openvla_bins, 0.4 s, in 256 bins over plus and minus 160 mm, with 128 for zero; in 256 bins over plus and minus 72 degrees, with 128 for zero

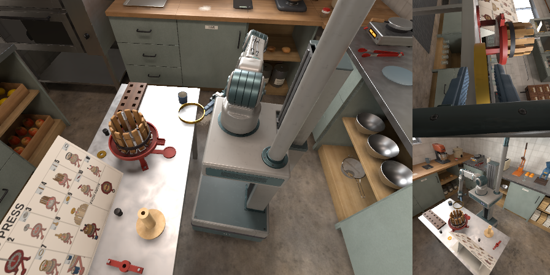R -1 -147 1157, -67 58 -46, 1 -61 -80, 34. Base. Camera 840, 1 -61 -80

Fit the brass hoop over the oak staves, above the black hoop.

128 128 128 128 128 128 0 128 128 128
